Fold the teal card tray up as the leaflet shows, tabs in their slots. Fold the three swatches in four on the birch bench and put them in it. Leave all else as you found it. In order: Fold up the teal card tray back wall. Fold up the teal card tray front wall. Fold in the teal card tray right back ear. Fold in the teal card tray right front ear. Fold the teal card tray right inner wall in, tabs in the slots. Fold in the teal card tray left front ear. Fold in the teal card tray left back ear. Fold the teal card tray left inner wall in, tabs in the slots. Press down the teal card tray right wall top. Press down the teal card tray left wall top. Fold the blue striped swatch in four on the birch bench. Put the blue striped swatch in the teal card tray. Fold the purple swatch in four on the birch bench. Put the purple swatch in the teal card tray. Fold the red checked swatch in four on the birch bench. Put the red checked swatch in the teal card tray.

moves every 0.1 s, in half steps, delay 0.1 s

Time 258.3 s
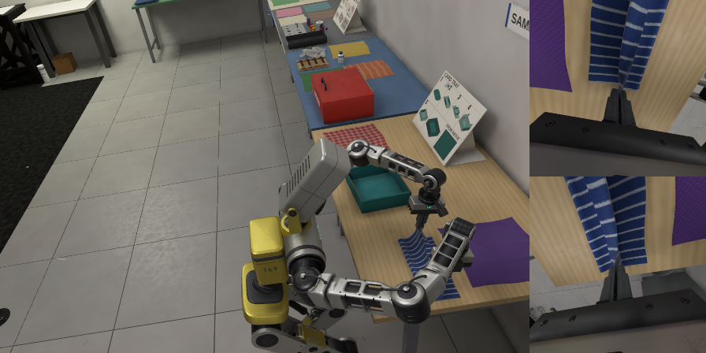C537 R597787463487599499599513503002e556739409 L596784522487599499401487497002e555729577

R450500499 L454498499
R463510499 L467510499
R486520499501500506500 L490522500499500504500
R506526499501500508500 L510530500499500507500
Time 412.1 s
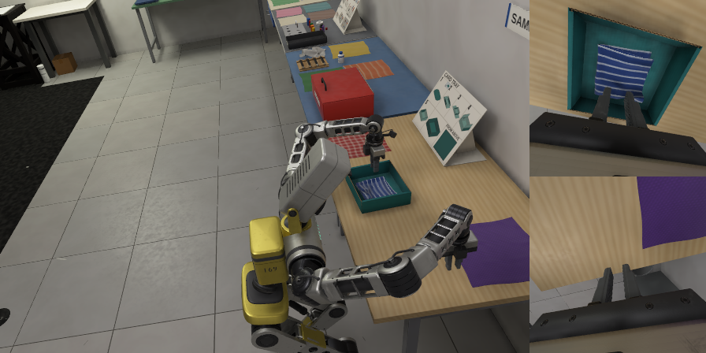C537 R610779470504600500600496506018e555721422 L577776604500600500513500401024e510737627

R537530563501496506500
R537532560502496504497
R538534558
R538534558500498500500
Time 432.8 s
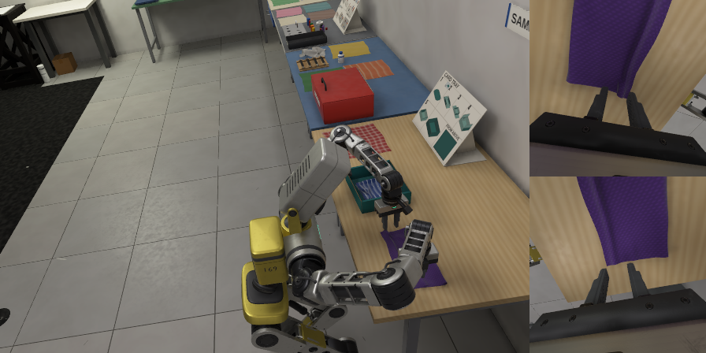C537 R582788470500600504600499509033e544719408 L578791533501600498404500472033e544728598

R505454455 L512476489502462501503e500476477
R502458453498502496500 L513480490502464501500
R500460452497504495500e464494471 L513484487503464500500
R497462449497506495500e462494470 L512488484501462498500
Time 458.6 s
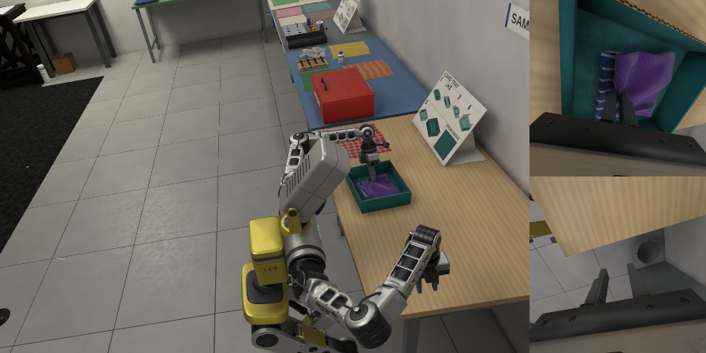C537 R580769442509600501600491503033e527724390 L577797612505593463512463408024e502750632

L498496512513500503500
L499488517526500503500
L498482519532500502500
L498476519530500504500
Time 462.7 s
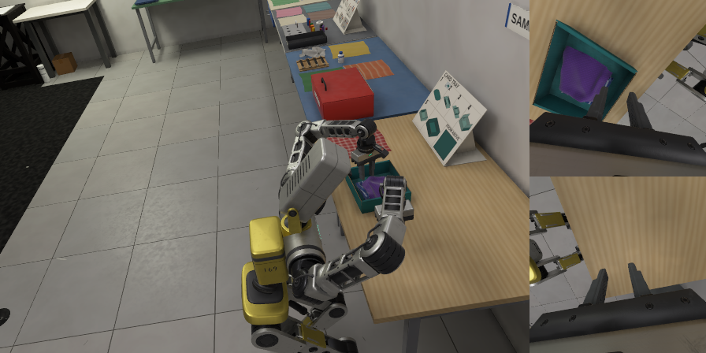C537 R568765498501600503600498508036e544706429 L563765578501600498407500463034e512733625

R490496551502500501500 L488494470498536499500
R490496551502498501500 L490494471498534499500
R492498539502498501500 L492496475500526500500
R495498529 L494498482499520502500
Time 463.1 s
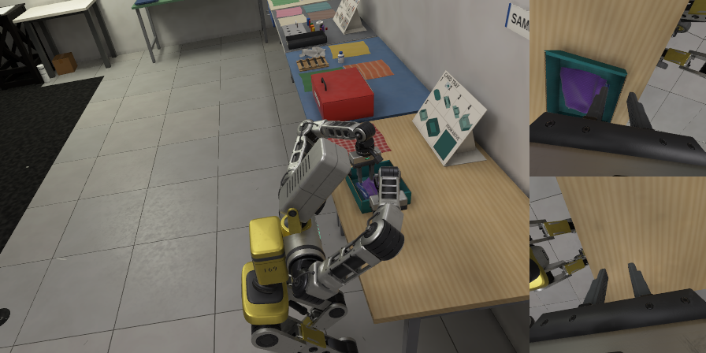C537 R566764509500600503600500509036e546705438 L561764571501600497401500487034e514732623

R496500515
R499500504
L500500500500500500500
hold
hold
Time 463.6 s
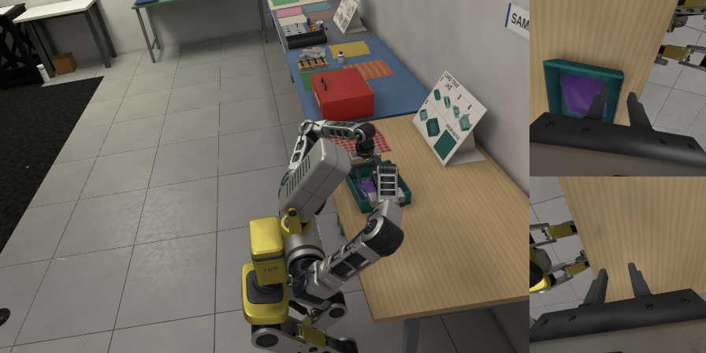C537 R566764511500600504600500509036e546705439 L561764570500600497400500492034e515732623

B500500503
B500500508
B500500515
B500500521
R499500502 B500500527
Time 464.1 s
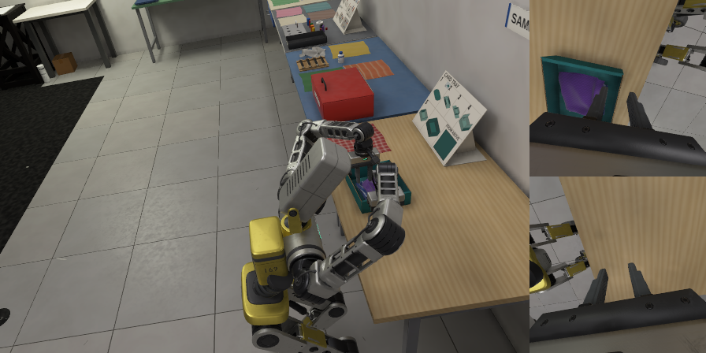C537 R566764513500600504599500512036e549705442 L558764573500600497401500488034e510732625

L499500502 B500500532
B500500537
B500500543
B500500548
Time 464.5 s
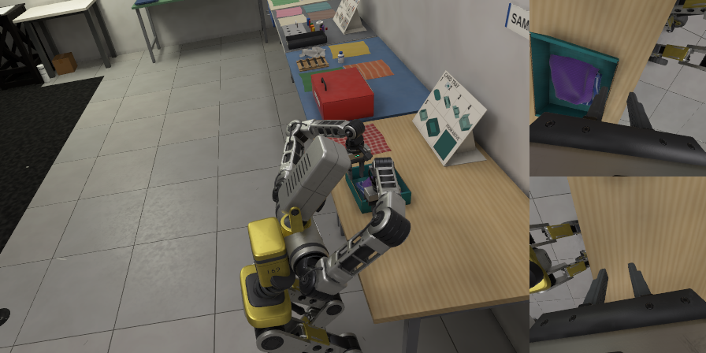C537 R564764522500600504598500522036e555705450 L550764581500600497402500478034e495732627

B500500553
B500500557
B500500562
B500500566
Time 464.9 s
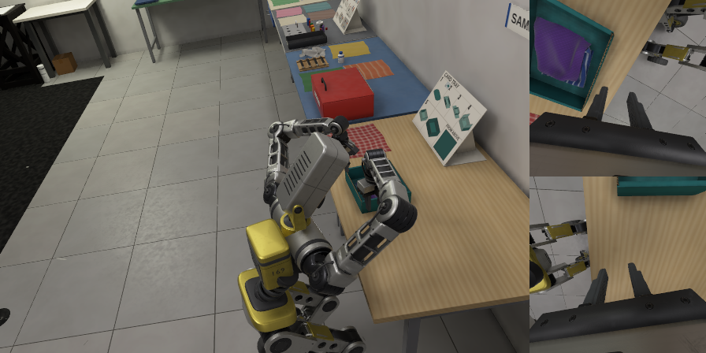C537 R559764536499600503593500538036e563705464 L536764592501600497408500462034e474732628

B500500569
R499500502 B500500572
B500500576
L497500500 B500500578
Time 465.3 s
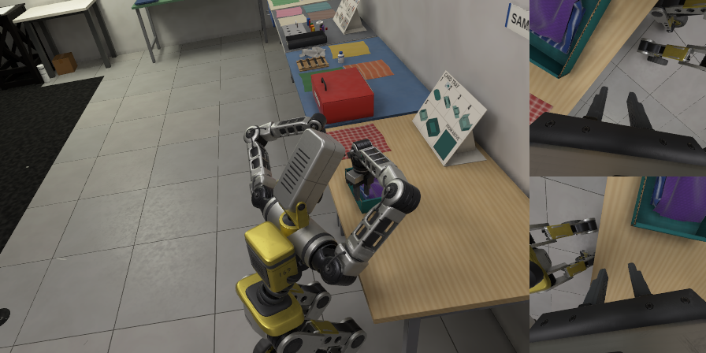C537 R550764553498600503582500557036e569705484 L516764602502600497418500443034e446732623

B500500580
B500500582
B500500583
B500500584
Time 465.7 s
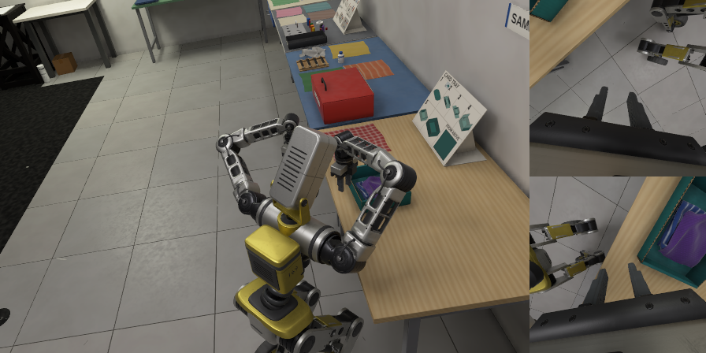C537 R535764568498600503565500576036e571705507 L490764607502600498435500424034e417732611

B500500584
B500500584
B500500584
B500500583
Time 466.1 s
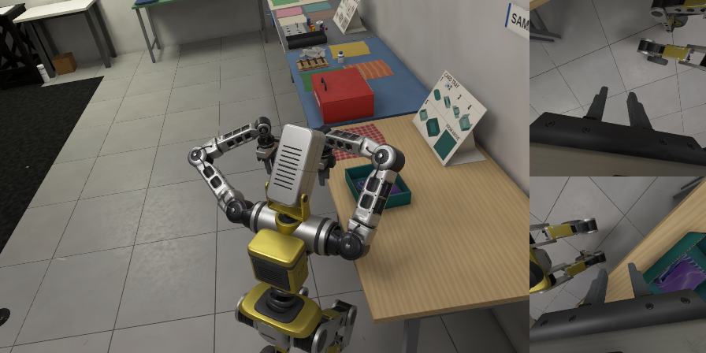C537 R517764580497600502544500590036e567705530 L463764606503600498456500410034e391732591

B500500581
B500500580
B500500578
B500500575
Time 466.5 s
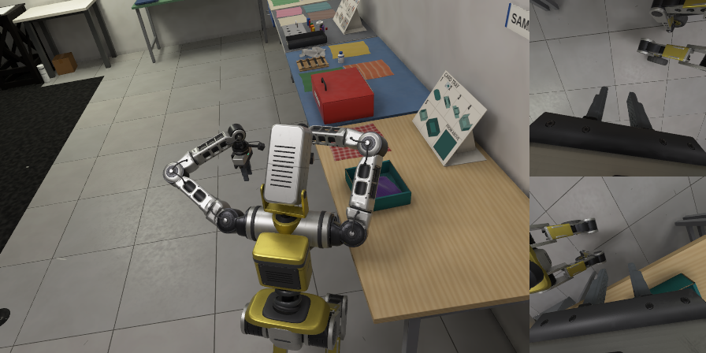C537 R496764587497600501520500598036e558705550 L438764599503600499480500402034e372732567

B500500571
L502500501 B500500568
B500500565
B500500561
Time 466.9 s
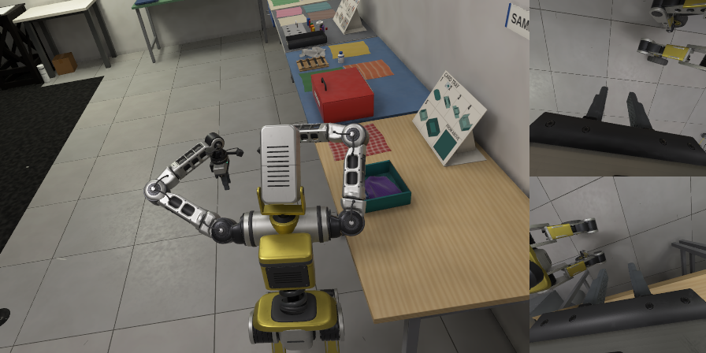C537 R478764589497600500499500600036e546705566 L418764588503600500501500400034e361732543

R502500501 B500500557
B500500552
B500500547
B500500541
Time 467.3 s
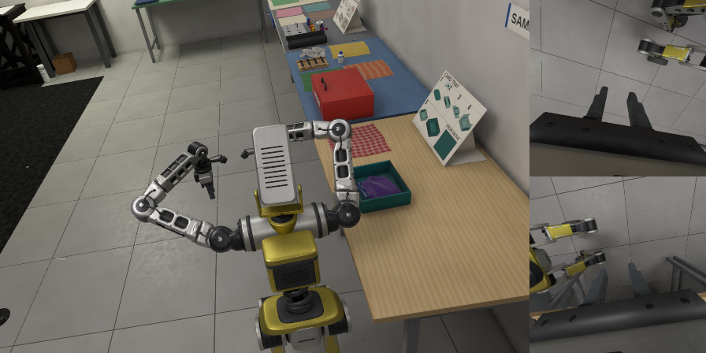C537 R463764587497600500482500598036e535705576 L404764576503600500518500402034e356732523

B500500536
B500500531
L502500501 B500500525
B500500519
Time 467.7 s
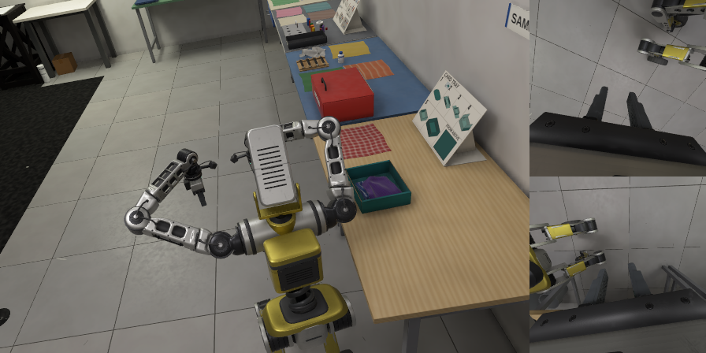C537 R454764585497600500471500596036e528705581 L397764567503600501529500404034e355732511

B500500513
R503500500 B500500508
hold
R500500500
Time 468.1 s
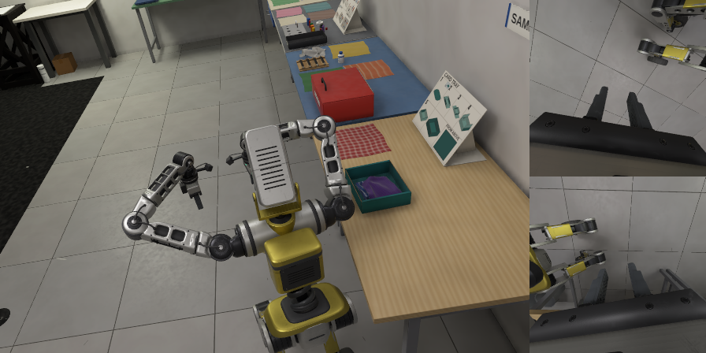C537 R452764584497600499468500595036e526705582 L395764565503600501532500405034e355732508

hold
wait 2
B501500500
B507500500
B515500500
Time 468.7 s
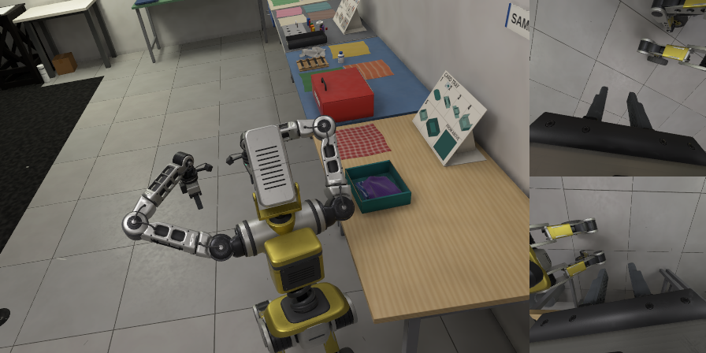C537 R452764585496600500468499595036e525705583 L395764565503600501532500405034e354732509

B523500500
B530500500
B538500500
B545500500
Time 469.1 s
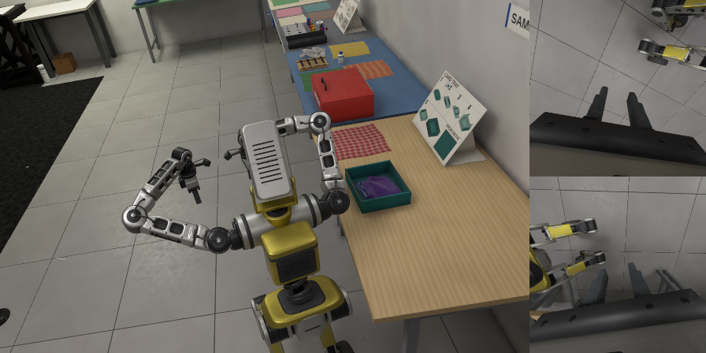C537 R448764597496600500468499595036e522705595 L391764578503600501532500405034e350732521

B551500501
B556500501
B560500500
B564500500
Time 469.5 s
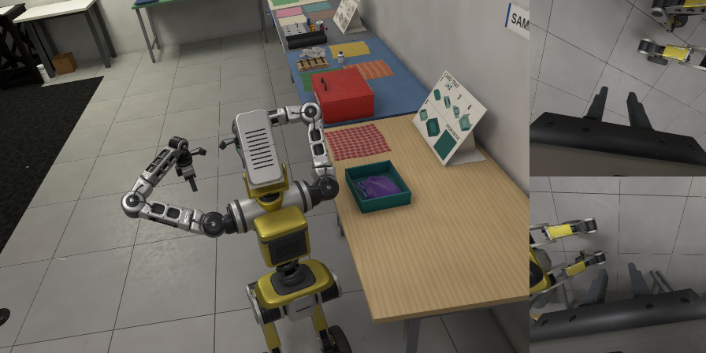C537 R440764620497600499468499595036e514705618 L384764601503600501532500405034e343732544

B567500500
B569500500
B569500500
B569500501
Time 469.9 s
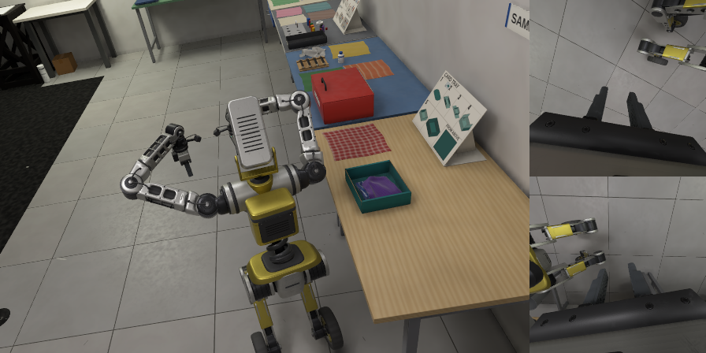C537 R431764649497600499468500595036e505705647 L375764630503600501532500405034e334732573

B569500501
B567500500
B564500500
B560500500
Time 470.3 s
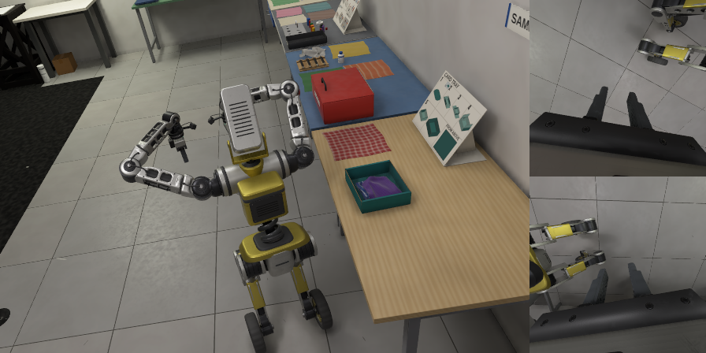C537 R423764678497600499468500595036e496705676 L366764658503600501532500405034e326732601

B556500500
B551500500
B545500500
B538500500
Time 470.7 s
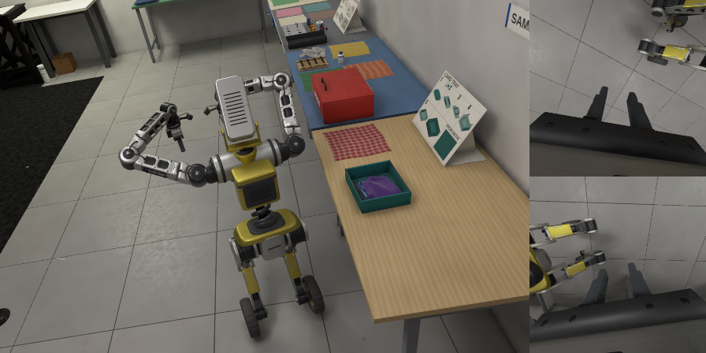C537 R416764699497600499468500595036e490705697 L359764680503600501532500405034e319732623

B530500500
B523500501
B515500501
B507500500
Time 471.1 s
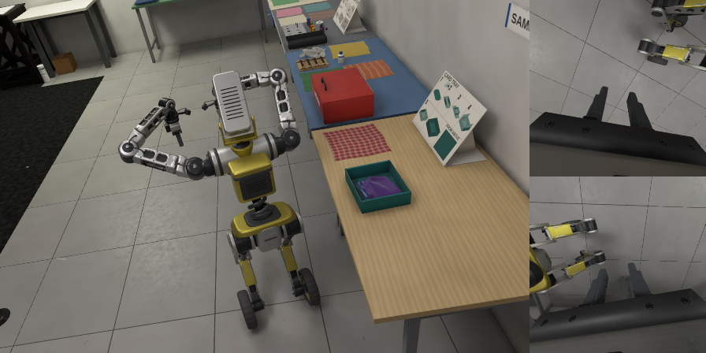C537 R412764710497600499468500595036e486705708 L356764690503600501532500405034e316732633

B502500498
B501500493
B502500487
B503500481
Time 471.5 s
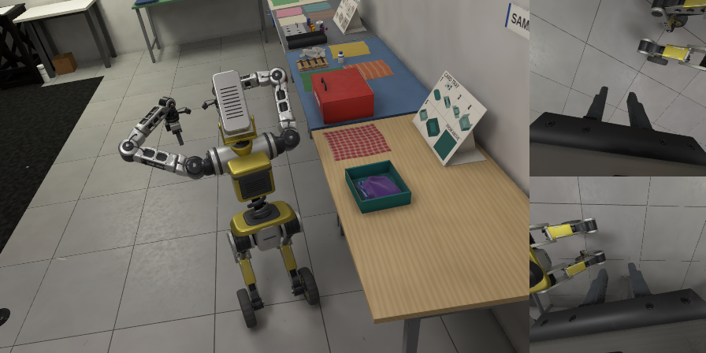C537 R414764711497600499470499595036e488705707 L357764692503600501530500405034e316732636

B504500475
B506500469
R502500501 L502500501 B507500464
B507500459
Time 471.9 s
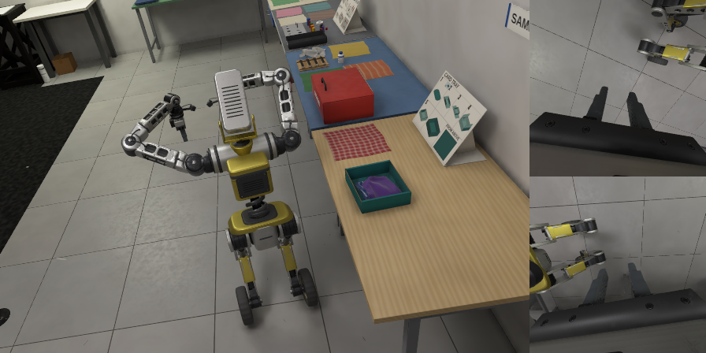C537 R421764715496600500478499598036e494705705 L362764702503600500522500402034e316732650

B508500453
B509499448
B509499443
L502500501 B510499439
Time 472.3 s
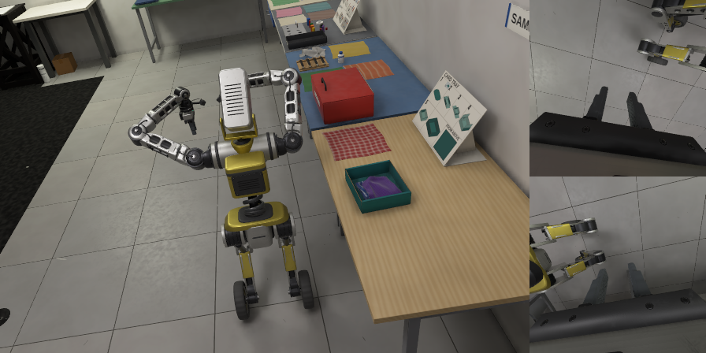C537 R434764721496600500494500600036e505705699 L374764717503600500506500400034e320731673

B511500435
B512500432
B512499428
R501500498 B512499425
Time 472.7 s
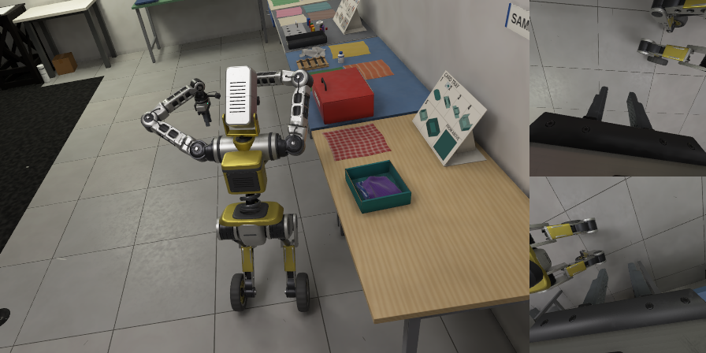C537 R452764725497600501515500599036e517705690 L393764734503600499485500401034e331731702

B512499422
B513499420
B514499419
B514499418
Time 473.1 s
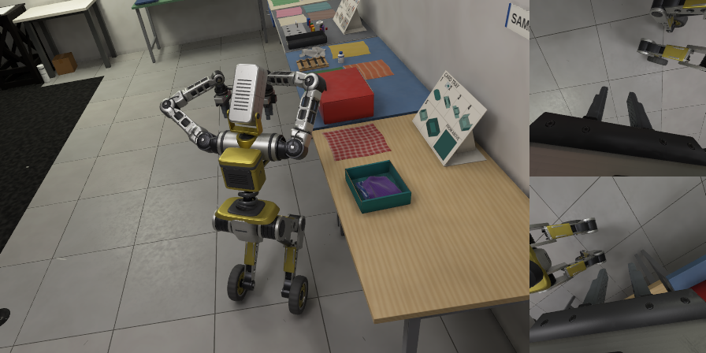C537 R475764725497600502538500592036e529705675 L419764748503600498462500408034e351731732

B514499416
B514499416
B514499416
B514499416
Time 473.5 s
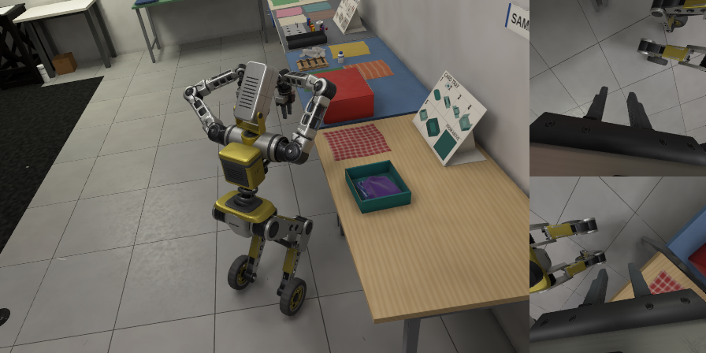C537 R497764719497600503561500579036e537705657 L450764756502600498439500421034e380731758

B514499417
B513499419
B513499420
B513499422
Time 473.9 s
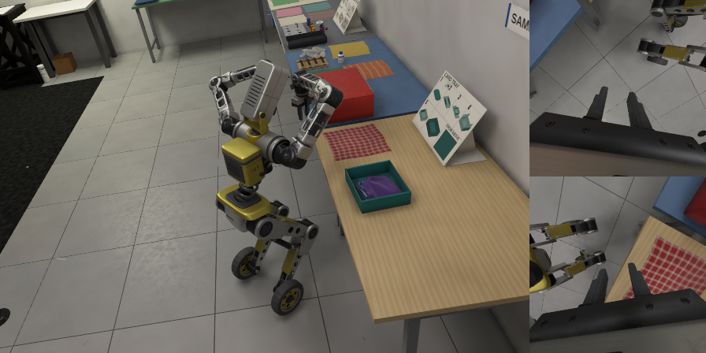C537 R517764708498600503579500562036e540705638 L480764756502600497421500438034e413731775

B513499425
B512499429
B511499432
B511499435
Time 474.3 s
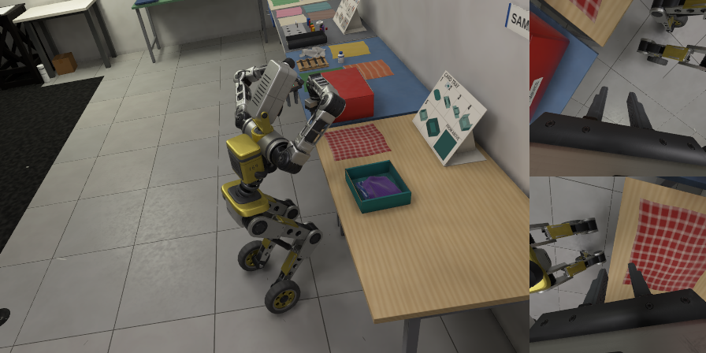C537 R532764695499600503590500543036e538705621 L506764749501600497410500457034e445731783

B510500439
B509500444
B508500448
B508499453
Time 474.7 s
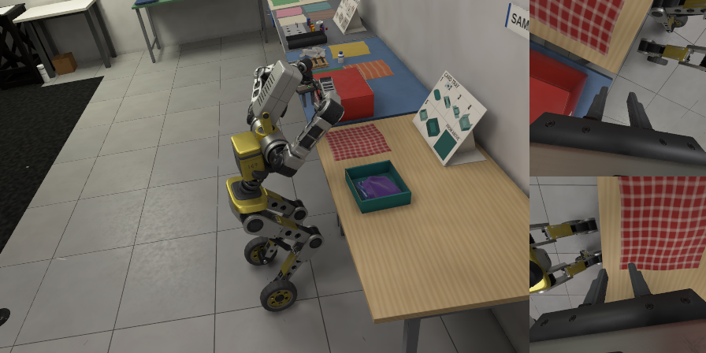C537 R541764682500600504596500526036e534705608 L525764740500600497404500474034e471731784

B507499458
L499500502 B506500464
B505500470
R500500503 B504500476
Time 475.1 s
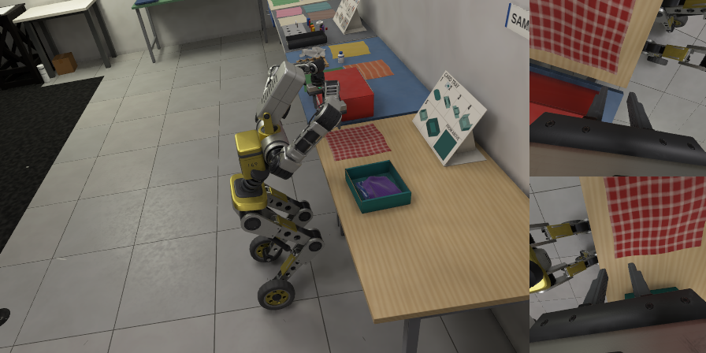C537 R546764673500600504599500515036e531705600 L537764732500600497401500485034e488732782

B503500481
B502500487
L499500502 B501500493
hold
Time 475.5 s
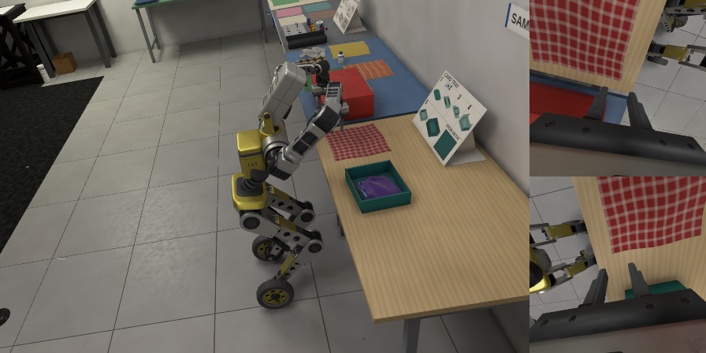C537 R547764669500600504599500511036e529705598 L541764729500600497401500489034e494732781

hold
hold
hold
R500512503503500500500 L500512500504500501500
R501526506507502501500 L499526502509498502500
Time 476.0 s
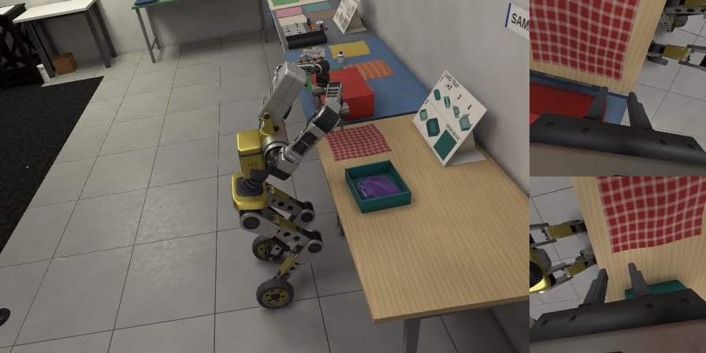C537 R547764670500600504599499511036e530705598 L540764729500600497401500489034e494732781

R499542507509504502500 L500542503514496501500
R501552508512504502500 L500552503519496502500
R501556508512504502500 L499556504519496502500
R501556506512504502500 L499556504517496501500
